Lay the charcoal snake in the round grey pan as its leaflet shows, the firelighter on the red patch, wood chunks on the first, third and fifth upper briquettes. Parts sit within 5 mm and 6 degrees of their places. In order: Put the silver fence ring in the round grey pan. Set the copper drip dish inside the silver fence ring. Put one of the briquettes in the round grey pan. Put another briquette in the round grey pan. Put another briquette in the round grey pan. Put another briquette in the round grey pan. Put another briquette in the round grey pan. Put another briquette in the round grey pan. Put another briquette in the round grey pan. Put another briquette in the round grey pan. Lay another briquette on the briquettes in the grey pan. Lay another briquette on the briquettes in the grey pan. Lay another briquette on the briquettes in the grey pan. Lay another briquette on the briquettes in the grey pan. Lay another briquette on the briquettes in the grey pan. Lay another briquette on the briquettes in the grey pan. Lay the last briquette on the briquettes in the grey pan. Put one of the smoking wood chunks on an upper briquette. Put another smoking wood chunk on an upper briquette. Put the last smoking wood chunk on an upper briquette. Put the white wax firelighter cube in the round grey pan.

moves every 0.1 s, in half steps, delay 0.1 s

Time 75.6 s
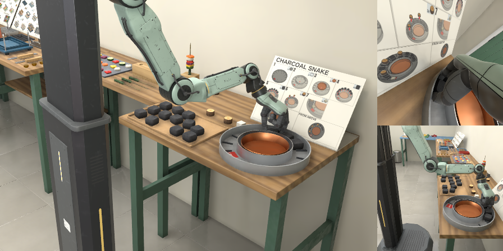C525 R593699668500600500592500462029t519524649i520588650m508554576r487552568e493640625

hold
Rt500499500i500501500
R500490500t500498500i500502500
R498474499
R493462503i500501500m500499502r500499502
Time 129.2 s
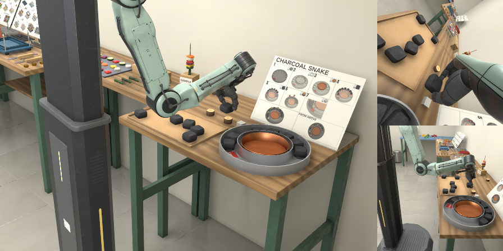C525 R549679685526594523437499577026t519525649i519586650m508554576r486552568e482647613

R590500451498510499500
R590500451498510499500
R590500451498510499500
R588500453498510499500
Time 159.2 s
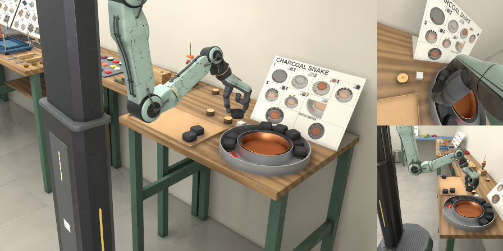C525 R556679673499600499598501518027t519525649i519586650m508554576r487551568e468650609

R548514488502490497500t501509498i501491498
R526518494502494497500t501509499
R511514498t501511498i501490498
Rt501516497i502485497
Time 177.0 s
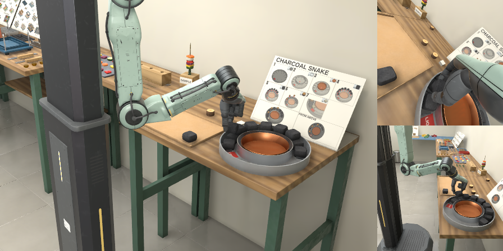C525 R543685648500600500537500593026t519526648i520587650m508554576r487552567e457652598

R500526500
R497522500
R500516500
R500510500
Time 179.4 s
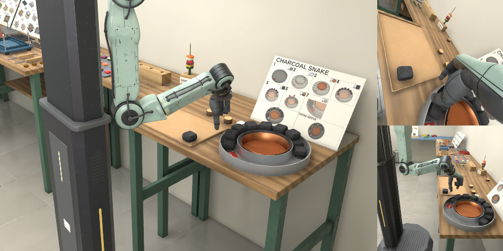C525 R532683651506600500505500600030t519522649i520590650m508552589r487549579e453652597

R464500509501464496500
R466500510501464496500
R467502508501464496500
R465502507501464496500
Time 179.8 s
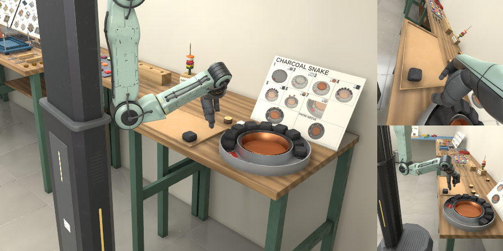C525 R524683653510599502477500597030t519522649i520590650m508552589r487548579e452652597

R464504509502464497500
R464506509502464497500
R463508507502466497500
R465512507502470497500
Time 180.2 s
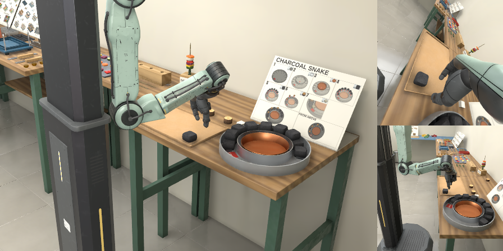C525 R515684655513599508448501586030t519522649i520590650m508552590r487548579e451651596

R468516507501476498500
R478520506503484500500
R488522503503492500500
R493516503500496500500
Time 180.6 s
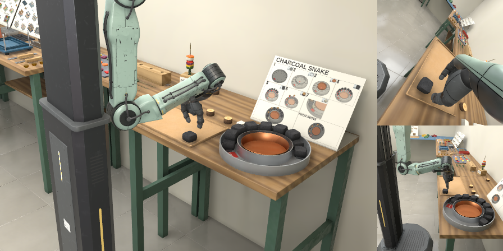C525 R510687656514598511436500577030t519522649i520590650m508552590r487548579e450651596

hold
R500500500
hold
Rt500499500i499501500
R498512499t500497500i499503500
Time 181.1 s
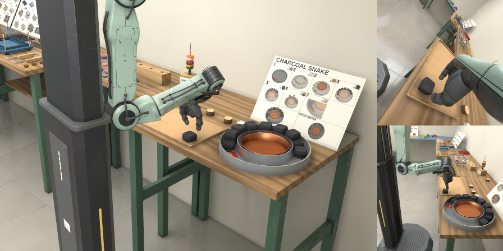C525 R509689657513598511434500575030t519522649i520590650m508552590r487548579e449651595

R498526496502500501500
R500534497i500502500
R500536500
R499530502
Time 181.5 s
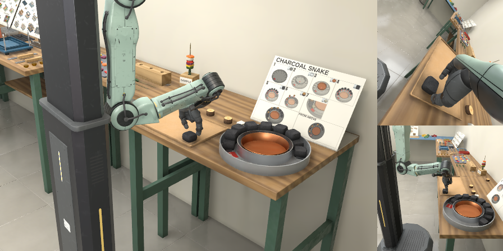C525 R509695656513598512434499575034t519520649i519593650m508552590r487548579e448651595

R500520500
R500510500
hold
hold
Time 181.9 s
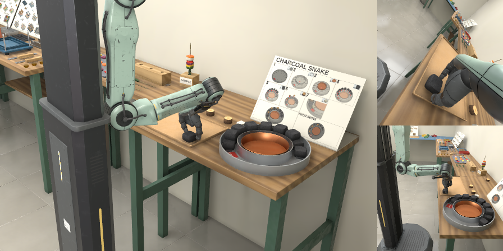C525 R508699656513598512434499575034t519520649i519593650m508552590r487548579e447651595

Rt500501500i500499500
Rt500505500i500496500
Ri500495500
Rt500505500i500495500
Rt500504500i500495500
Rt501506499i501493499m500500499
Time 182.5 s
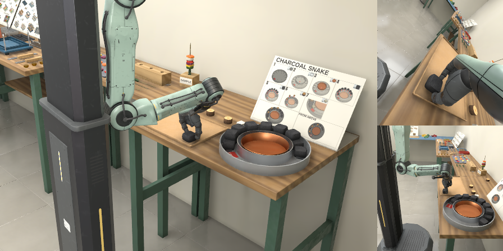C525 R508699656513598512434500575027t519524649i519589650m508552590r487548579e447651594

Rt501516497i502483497m500500497r500500497
Rt502526493i504474493m500500496r500500496
Rt502524494i504476494m500500496
R500488500m500500496r500500497
R503472500t502522495i503478495m500500496r500500497
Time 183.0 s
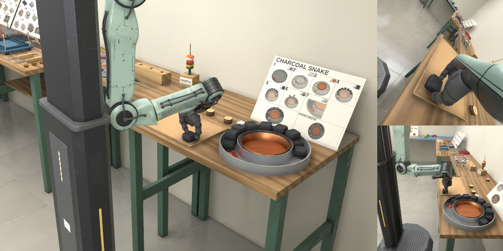C525 R508699656513598512434500575024t519526648i520587650m508552585r487548576e447651594

R510452503500502500500t502520495i502479495m500500496r500500497
R521438505t502519496i502480496m500500496r500501497
R540438509500504500500t501518496i502481496m500500496r500501497
R556446511500508500500i502482496m500500496r500501497
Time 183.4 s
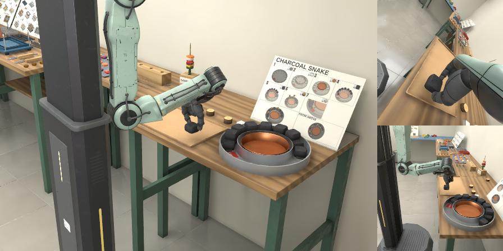C525 R512687657513598512435500576025t520526648i520587650m508552580r487549572e451651596

R573460511499510502500t501516497i502483497m500501497r500501497
R588474512499512502500t501515497i502484497
R596486510500516500500i502485497m500502499r500501498
R603494505500518500500t501514497i502486497r500502499
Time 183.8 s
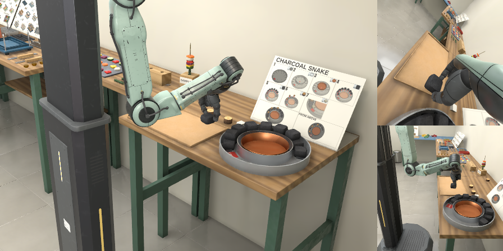C525 R529679660514599510442499582025t520526648i519587650m508553576r487550568e466651602

R605498502500520500500t501513498
R606498497500522497500i502487498
R605498492500522497500
R605500487500522497500t501514497
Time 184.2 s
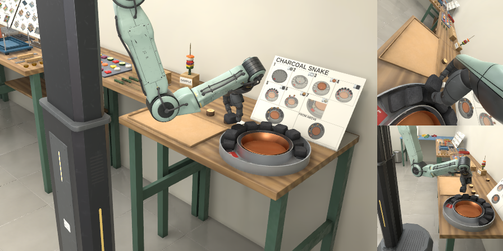C525 R556679659514599508457499590026t520525649i520587650m508554576r487552568e486647607

R604500479500524497500
R602500475500524497500t501512498
R600500471500522497500
R599500465500522497500
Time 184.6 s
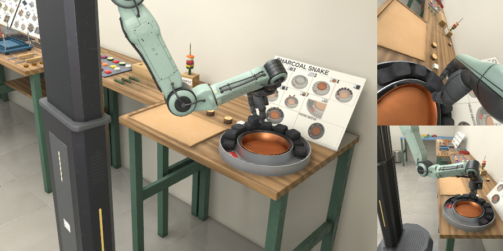C525 R578679654516599505473499596026t520525649i520587650m508554576r487552568e500641607

R598500460500522497500i501488498
R596500456500520497500
R593500454500518497500t500511498
R588502450500516497500
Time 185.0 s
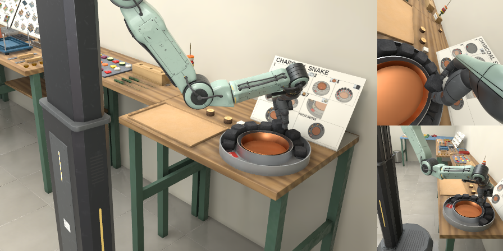C525 R598679646516599503487499599026t520525649i519587650m508554576r487552568e511635605

R574506455500512497500i502489498
R558512461500508497500
R540516472500506497500
R521518485t501512498
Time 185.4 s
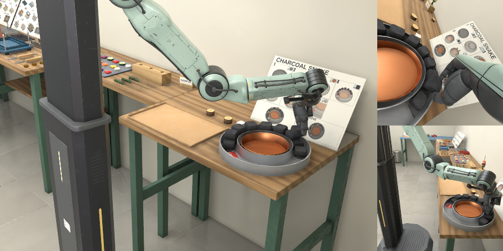C525 R613681636516599502495499600027t519525649i520587650m508554576r487552568e523626601

R506514495
Ri501488498
hold
R500500500
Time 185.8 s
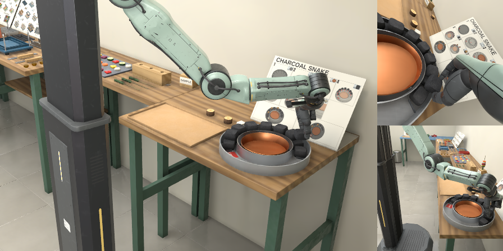C525 R615683635517598501496499600027t519525649i520587650m508554576r487552568e525624600

hold
R502510501
R500522503500502500500
R500528503
